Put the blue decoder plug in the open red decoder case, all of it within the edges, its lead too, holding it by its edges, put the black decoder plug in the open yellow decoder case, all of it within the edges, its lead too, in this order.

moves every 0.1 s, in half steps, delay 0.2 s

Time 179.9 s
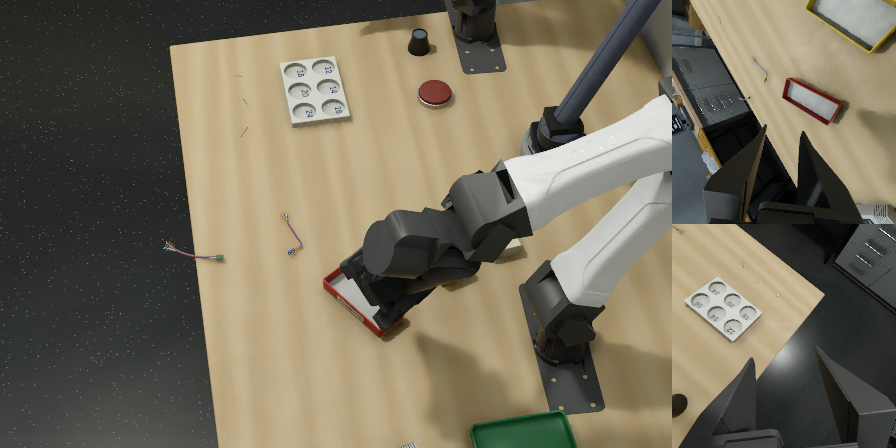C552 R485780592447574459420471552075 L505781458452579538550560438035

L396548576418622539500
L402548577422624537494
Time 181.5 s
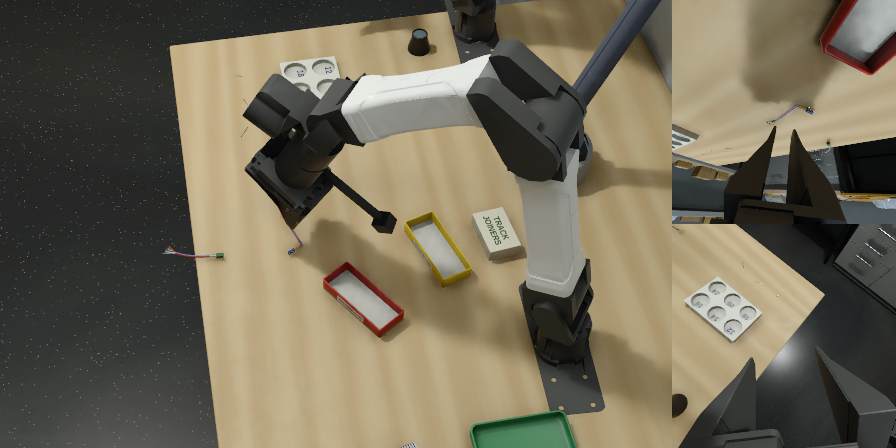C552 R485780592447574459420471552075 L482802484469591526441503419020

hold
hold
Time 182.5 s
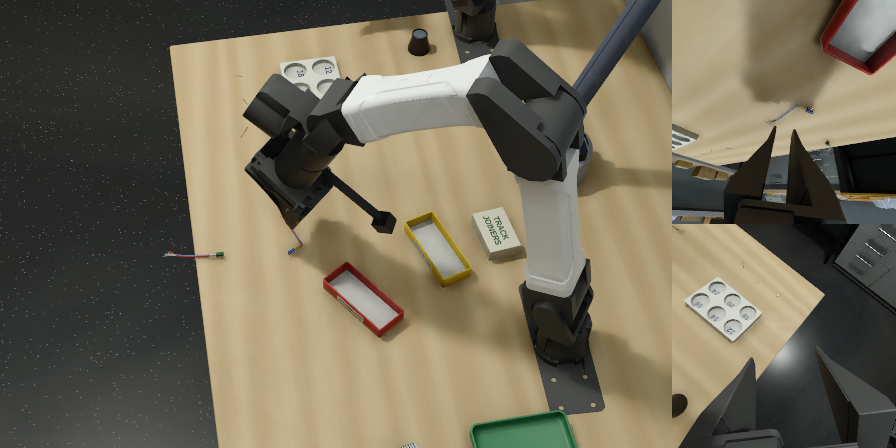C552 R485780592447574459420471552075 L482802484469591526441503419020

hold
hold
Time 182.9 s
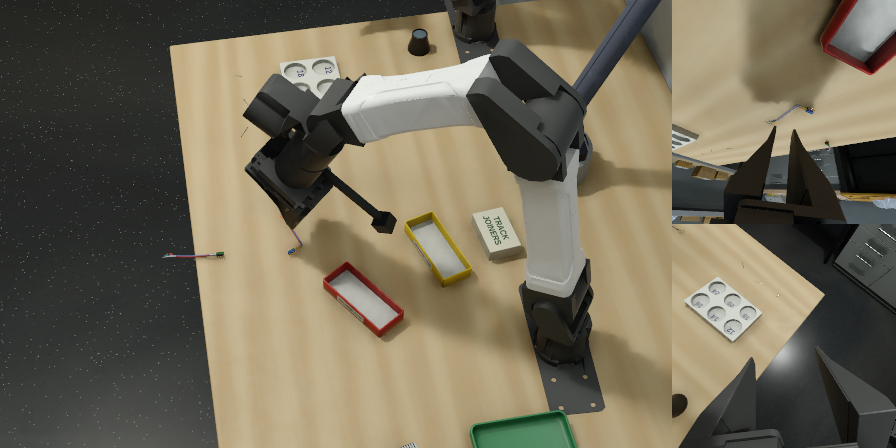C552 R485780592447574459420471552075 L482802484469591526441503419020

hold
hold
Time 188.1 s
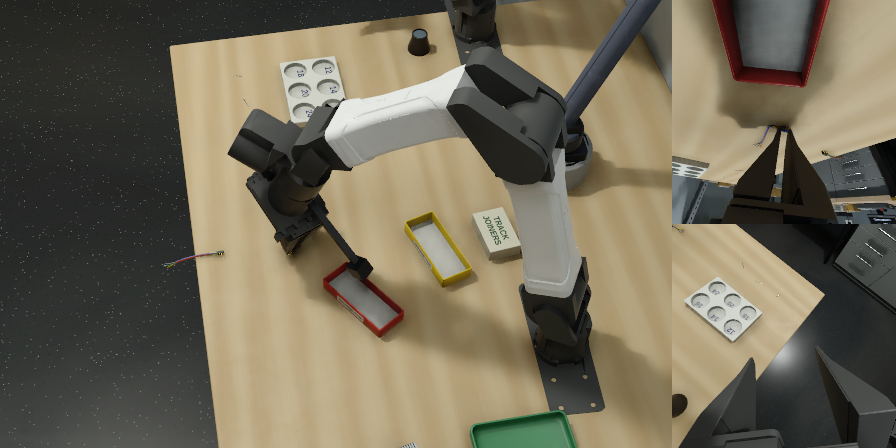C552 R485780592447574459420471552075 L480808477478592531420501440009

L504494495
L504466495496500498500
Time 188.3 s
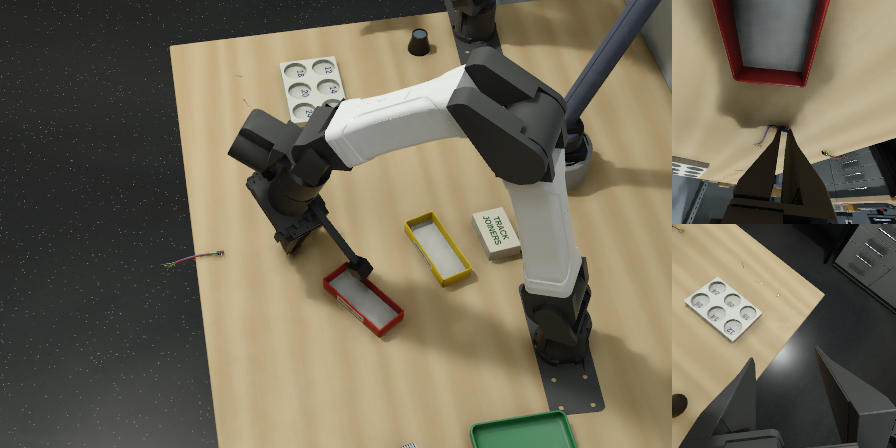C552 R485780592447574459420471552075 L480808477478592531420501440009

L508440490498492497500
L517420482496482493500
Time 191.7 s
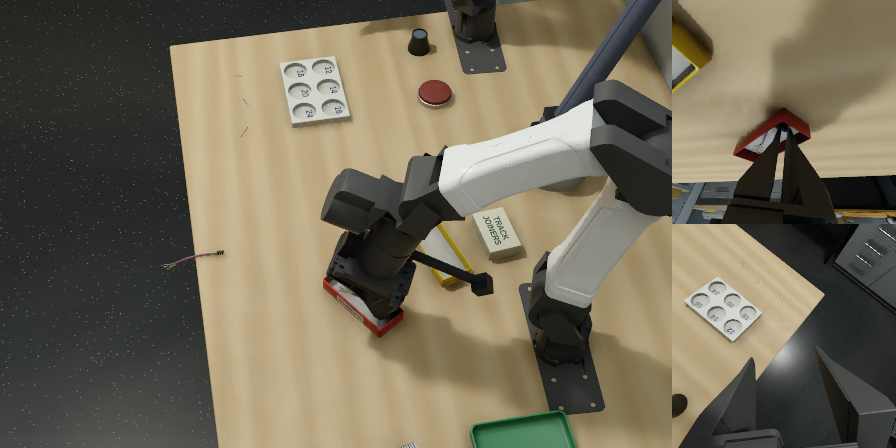C552 R485780592447574459420471552075 L510807450471595509472500404009

L503514498501502497505
hold
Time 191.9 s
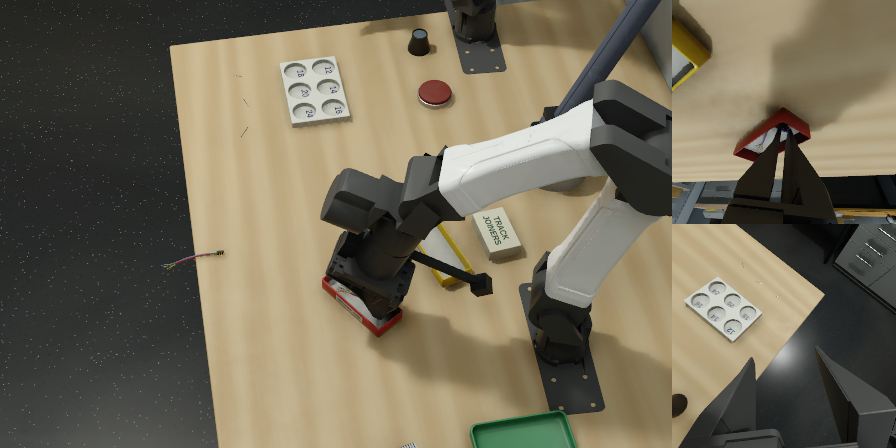C552 R485780592447574459420471552075 L510807450471595509472500404009

hold
L504514500
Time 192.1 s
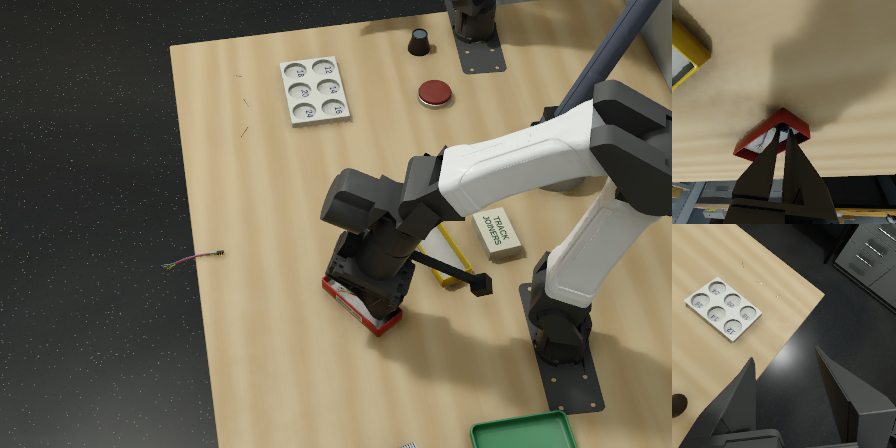C552 R485780592447574459420471552075 L510807450471595509472500404014

hold
hold
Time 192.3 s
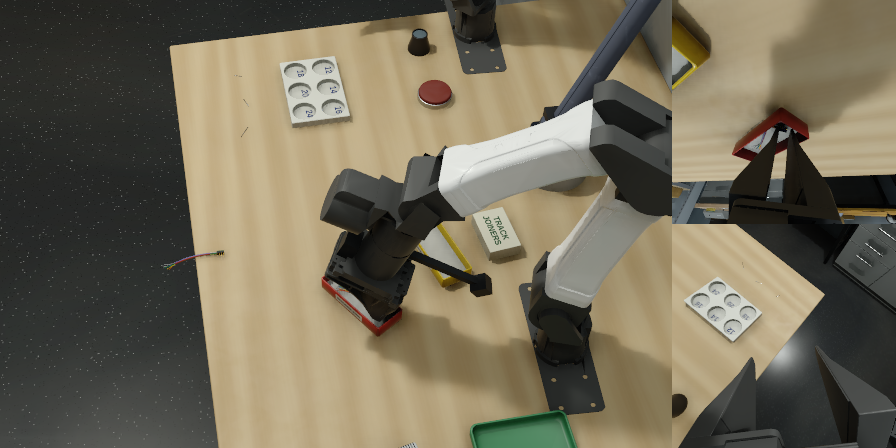C552 R485780592447574459420471552075 L510807450471595509472500404014

L507490500501500497500
L509468499500498496500
L505452504500492493500
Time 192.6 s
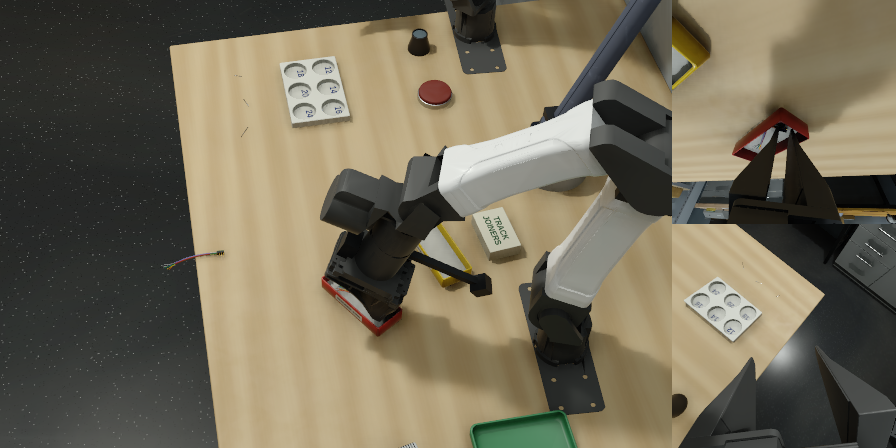C552 R485780592447574459420471552075 L510807450471595509472500404014

L496440509498486489500
L464436525500474493500
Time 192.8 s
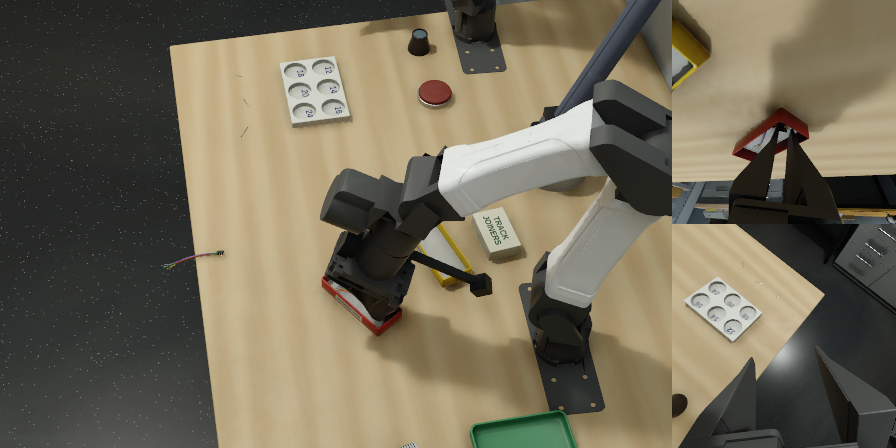C552 R485780592447574459420471552075 L511806450472596509472500404014

L433442536502462496503
L405466552501454494500
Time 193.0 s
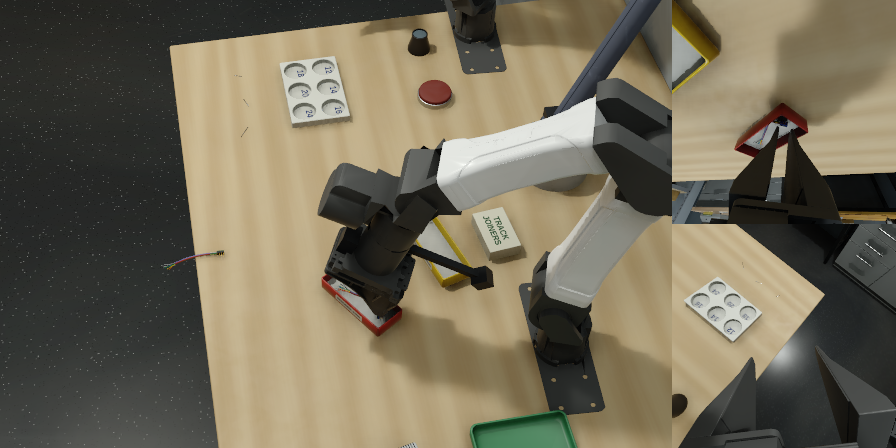C552 R485780592447574459420471552075 L509801451472596508474501403014

L381486562503446493504
L366498568500442493500
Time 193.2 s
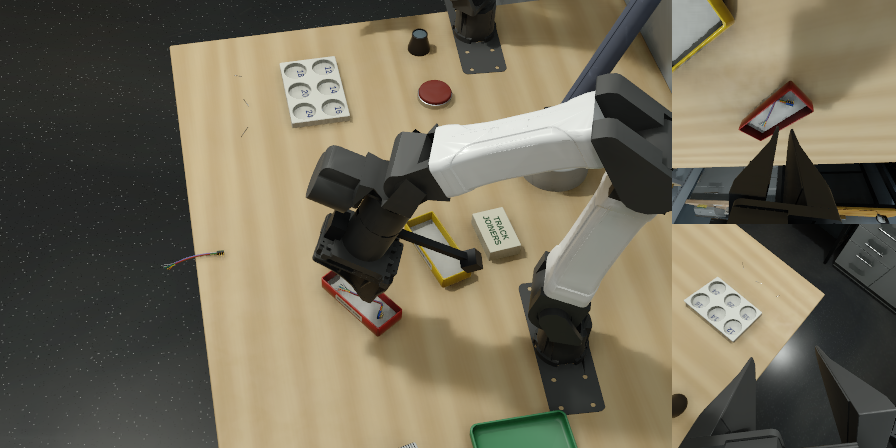C552 R485780592447574459420471552075 L503797454472596507481502402017

L354500571500440496500
L352500572498440497500
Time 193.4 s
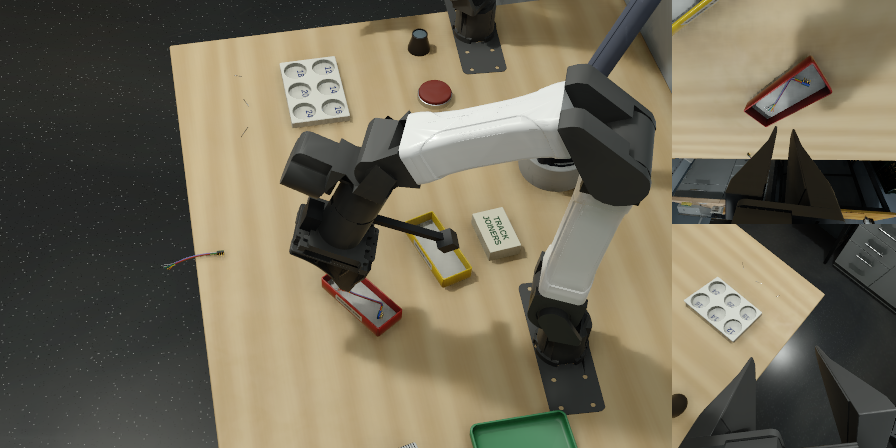C552 R485780592447574459420471552075 L495797458473596505491503400018

L354502571497440499500
L360508567497444499500
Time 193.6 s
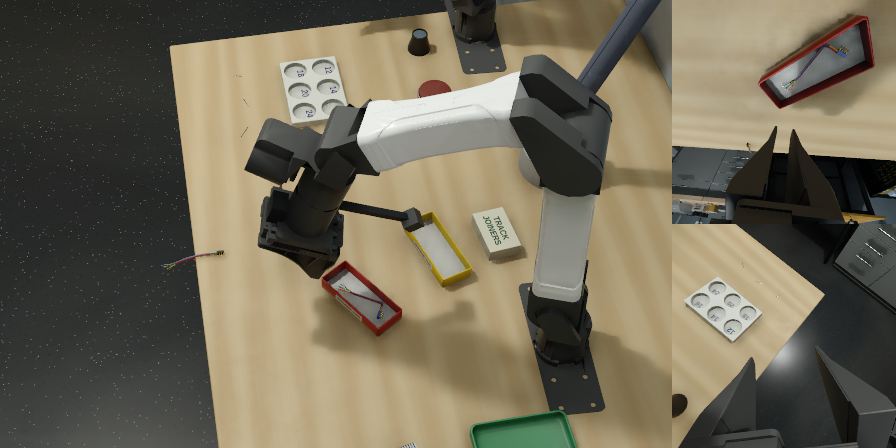C552 R485780592447574459420471552075 L484797463472596503502503400018

L370518564498448501503
L386530556499458503500
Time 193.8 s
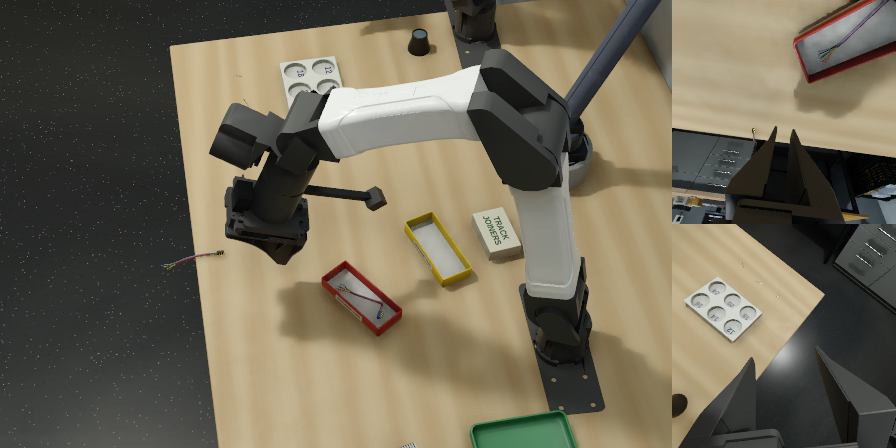C552 R485780592447574459420471552075 L473796468471596500513504401018

L409544547500468504500
L445558529498480501500
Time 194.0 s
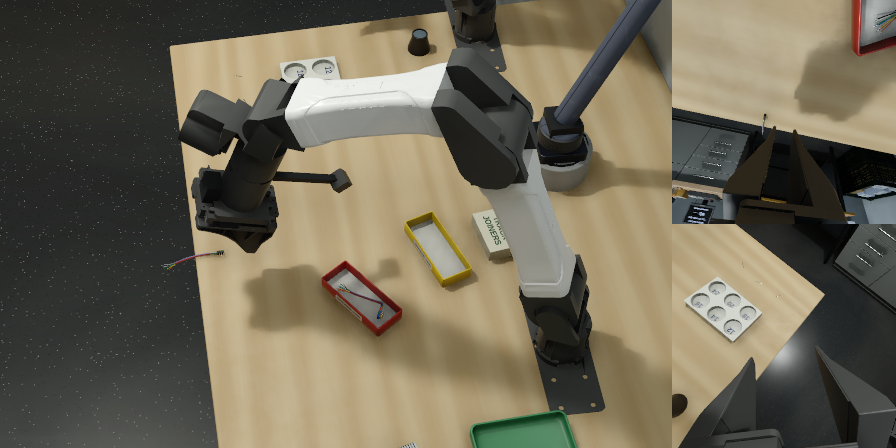C552 R485780592447574459420471552075 L465796471469595498520505402021

L478566514496488498500
L493556507
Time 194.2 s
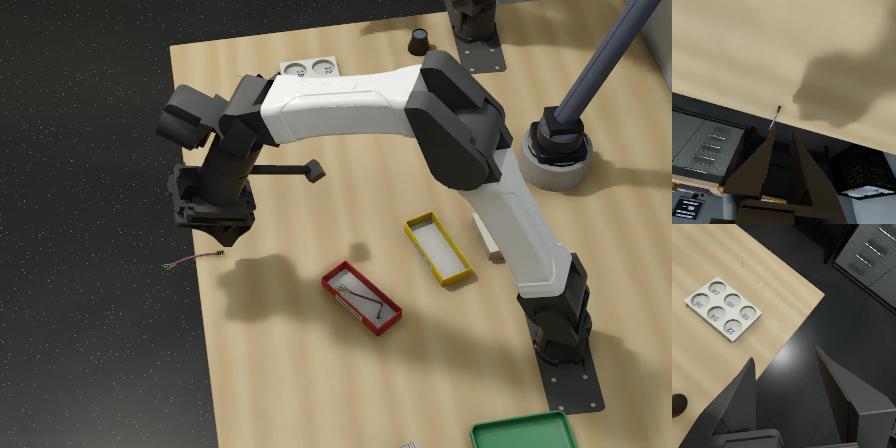C552 R485780592447574459420471552075 L458799475468595496528506404021

L493540504497496499500
L496530505
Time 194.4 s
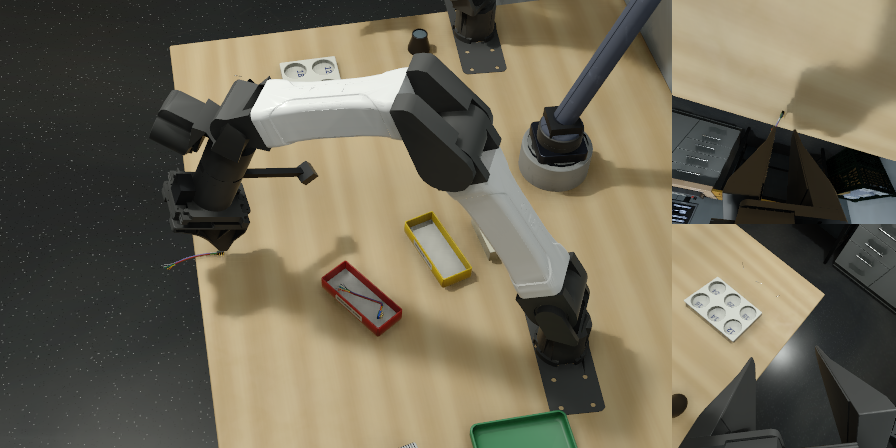C552 R485780592447574459420471552075 L457803475470595495529504404021

hold
L502526503498500497500
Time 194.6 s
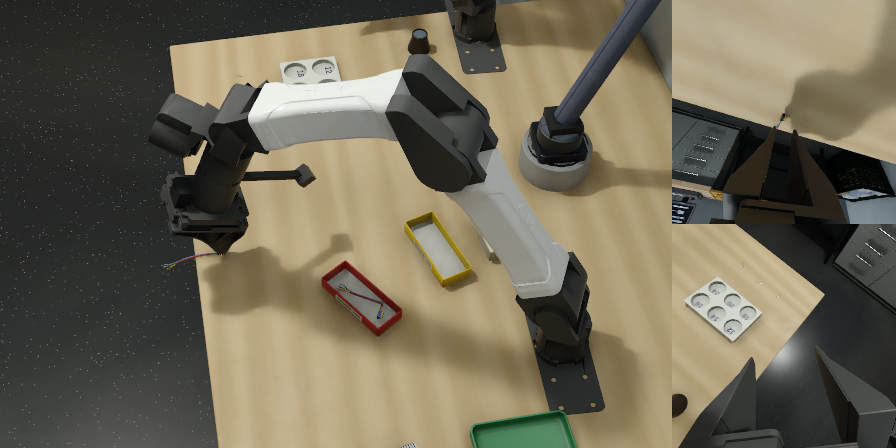C552 R485780592447574459420471552075 L457803475469595495530505405021

L506530506498508497500
L508536509500516496500
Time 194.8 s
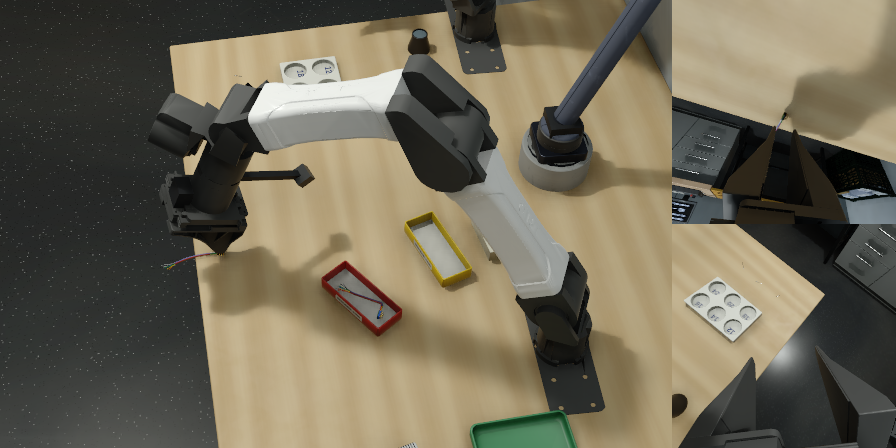C552 R485780592447574459420471552075 L456803476468595495530505405021

L507542512500522496500
L507550512500526496500
L506554513
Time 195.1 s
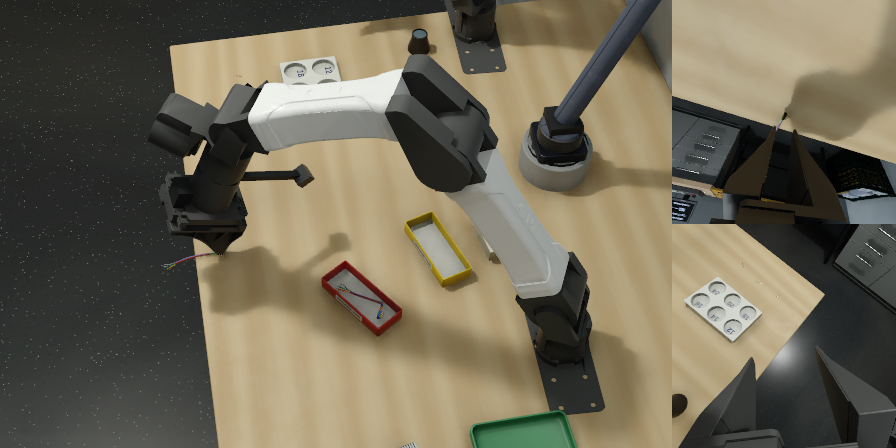C552 R485780592447574459420471552075 L456804476468595496529505404021

L507554512500518496500
L508552509499512494500
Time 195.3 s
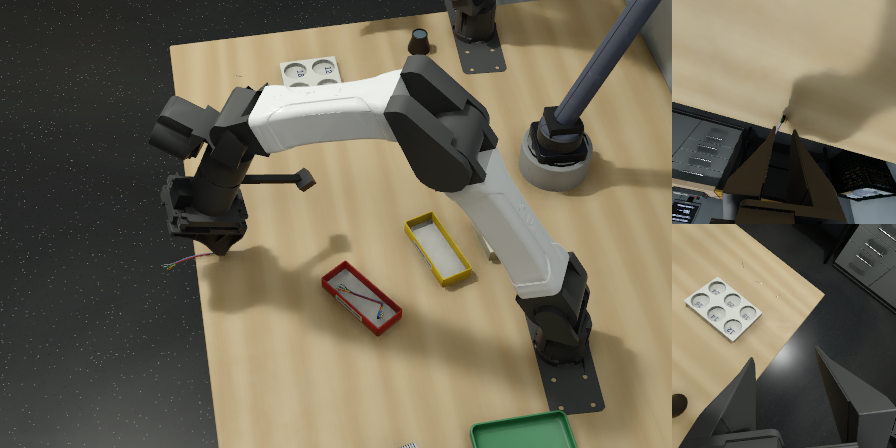C552 R485780592447574459420471552075 L457805476468595496526505403021

L510544508
L507536507
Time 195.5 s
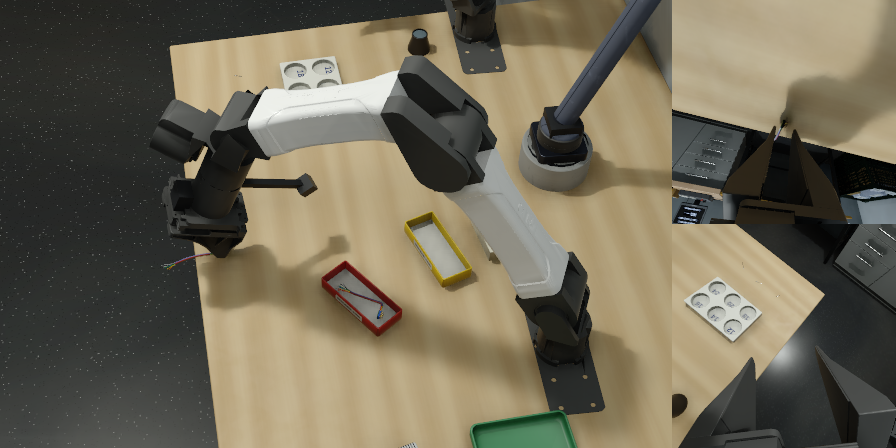C552 R485780592447574459420471552075 L457807476469595498522505402021

L507532507
hold
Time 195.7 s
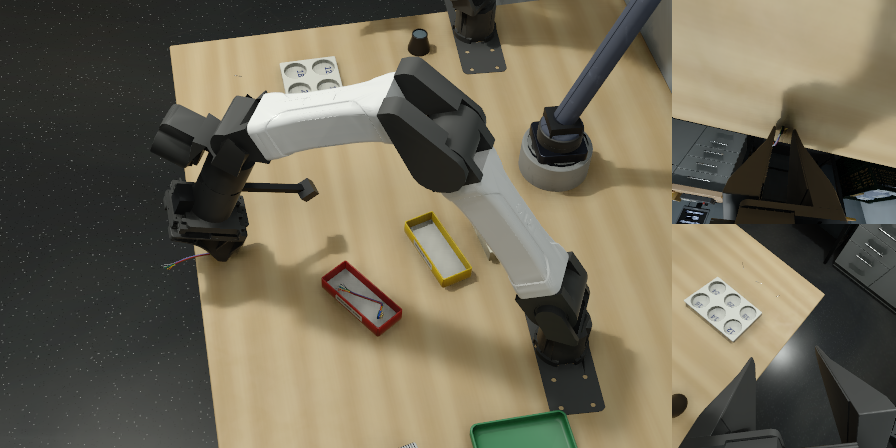C552 R485780592447574459420471552075 L457808476469595498521504402021

hold
L507532507500504496497
hold
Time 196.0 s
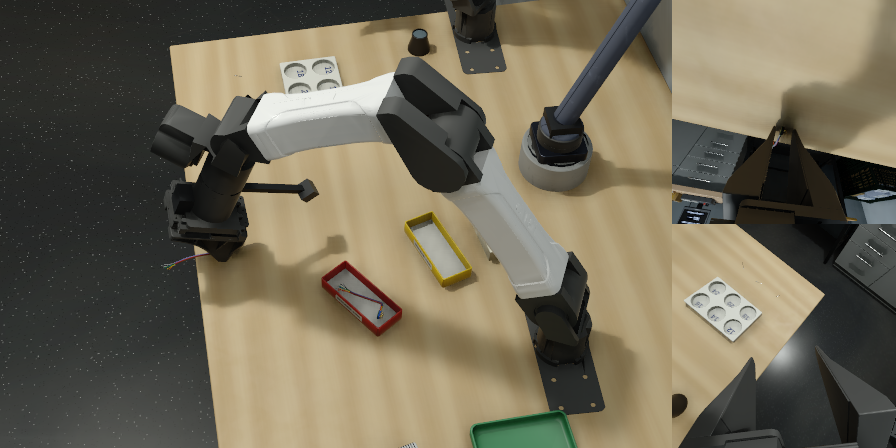C552 R485780592447574459420471552075 L457808476469595498520504402021

L507532507501504494497
hold
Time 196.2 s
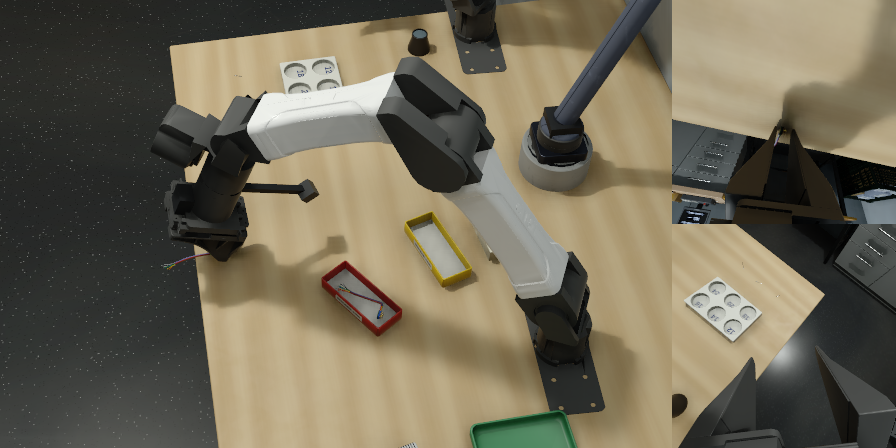C552 R485780592447574459420471552075 L457808476469595497520504402018

L506530510501504494497
hold
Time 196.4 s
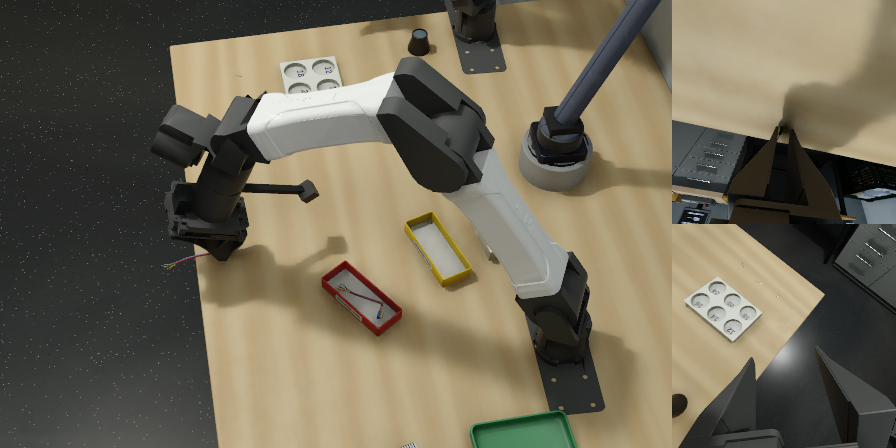C552 R485780592447574459420471552075 L457808476469595497520504402015

L506530510502504496497
hold
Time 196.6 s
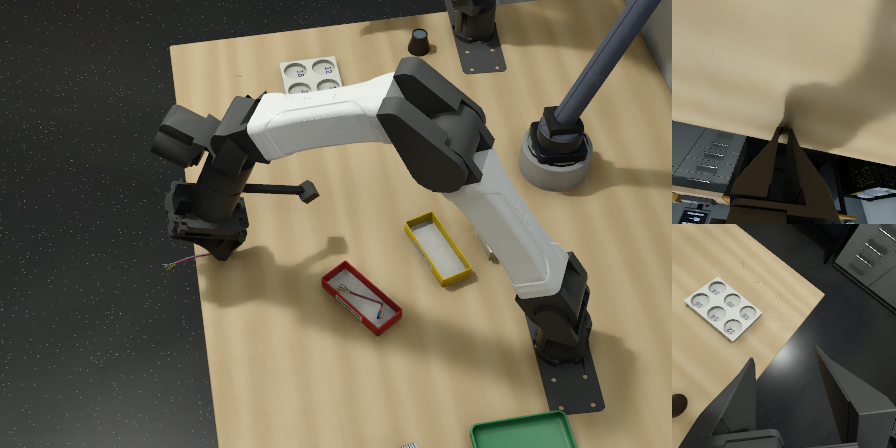C552 R485780592447574459420471552075 L457808476469595497520503402012

L506530513502504496497
hold
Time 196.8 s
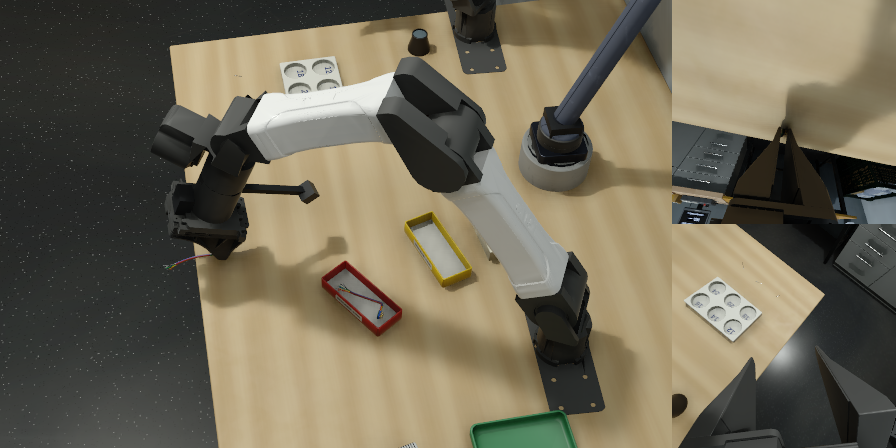C552 R485780592447574459420471552075 L457809476469595497520503402009

L506530513
hold
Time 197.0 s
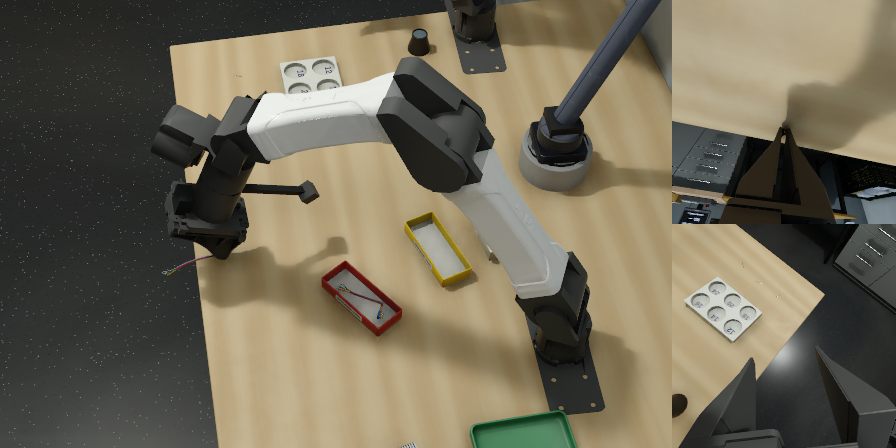C552 R485780592447574459420471552075 L457809475469595497520503402007

hold
hold
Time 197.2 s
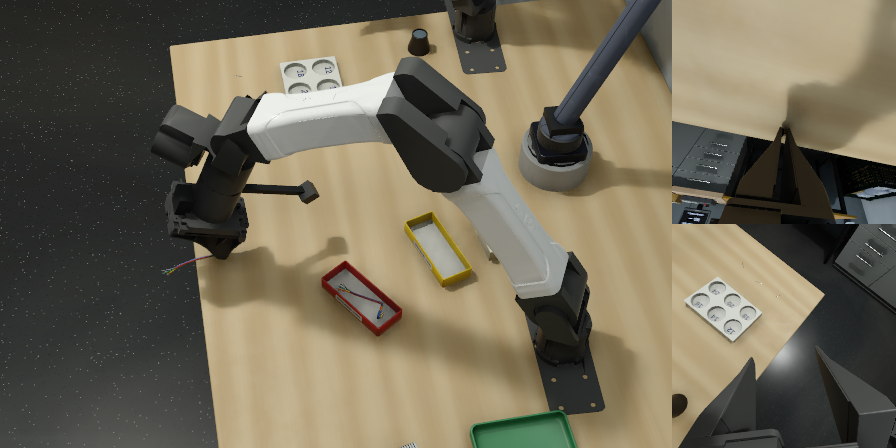C552 R485780592447574459420471552075 L457809476469595497520503402006

hold
L510494508502502496500
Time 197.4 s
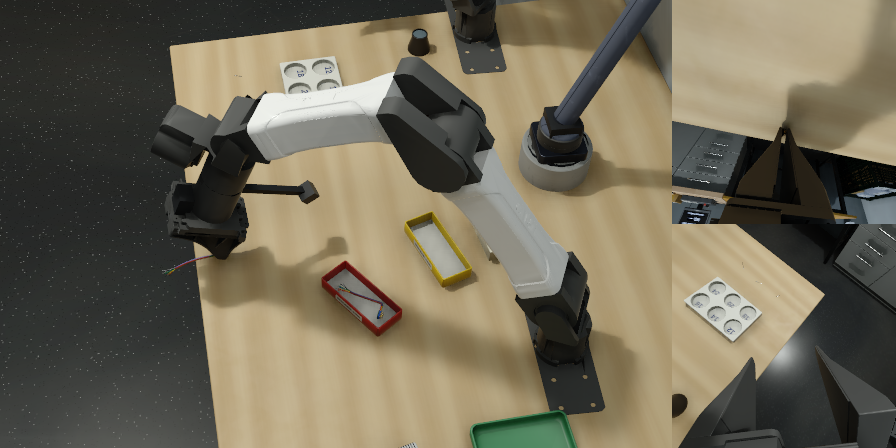C552 R485780592447574459420471552075 L457809476469595497520503402006

L515458505
L517432504501506497500
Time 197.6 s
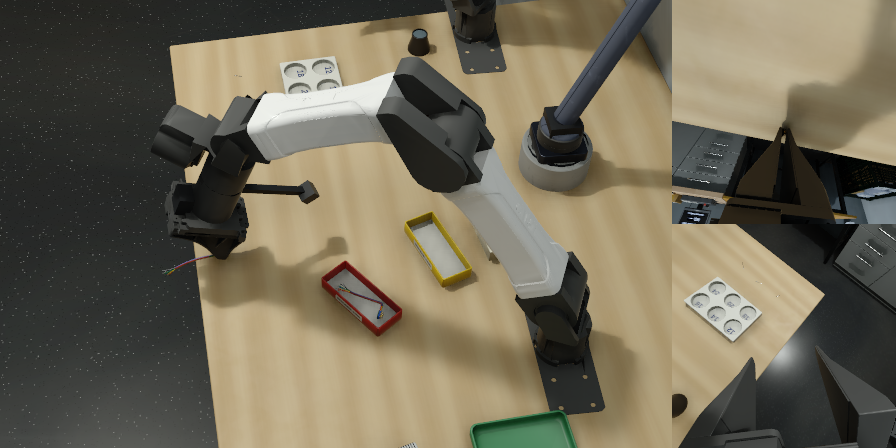C552 R485780592447574459420471552075 L457809475469595497520503402006

L524410504501510494500
L539402506503522493500
L556406508506538494500
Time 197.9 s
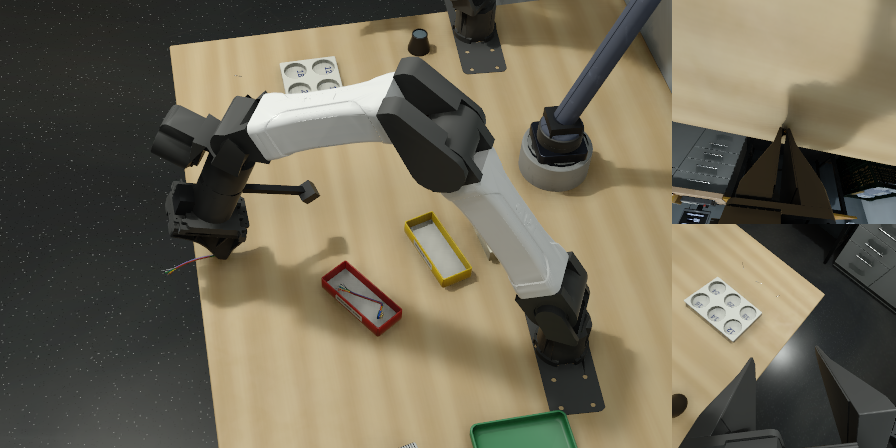C552 R485780592447574459420471552075 L458808475470595496520502402006

L579418510509556495500
L600434509512570497500
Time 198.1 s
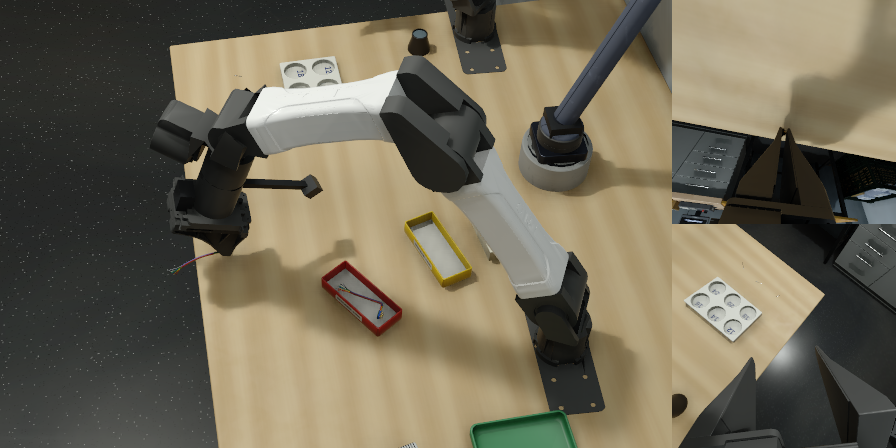C552 R485780592447574459420471552075 L459805475472596496519502402006

L631456506515582493500
L656470502514588489500
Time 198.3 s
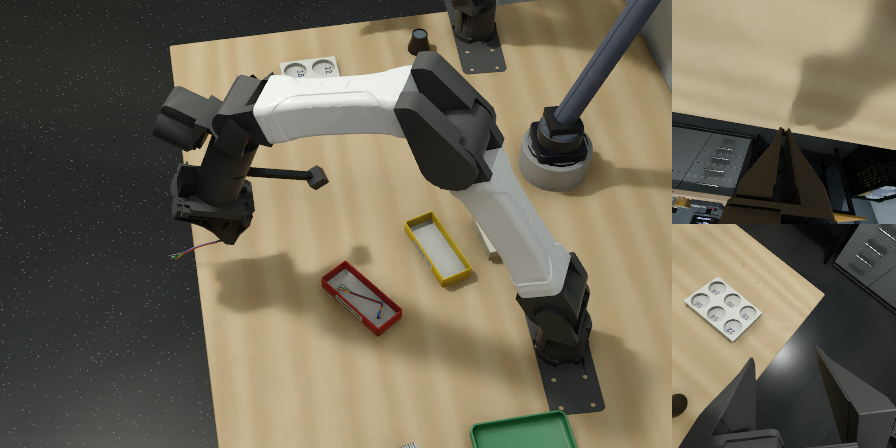C552 R485780592447574459420471552075 L462797475471596501509504400006

L675480498517592485500
L684484494519592481500
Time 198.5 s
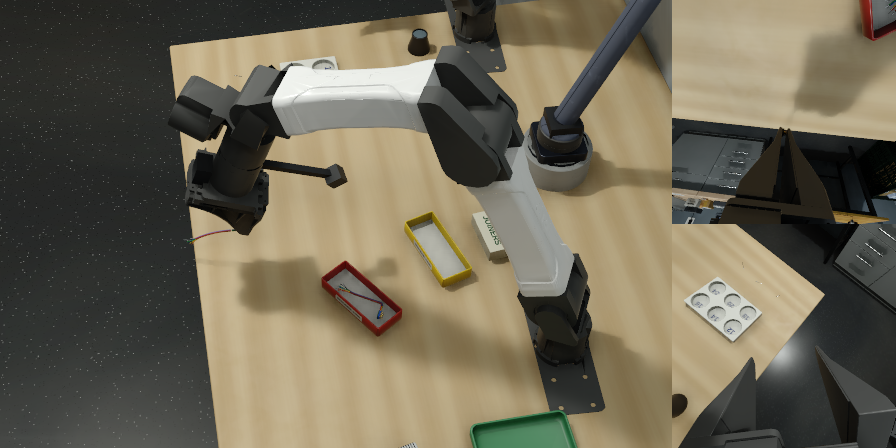C552 R485780592447574459420471552075 L471795475475597507494505400006

L689486494522592482500
L690486491524592483500
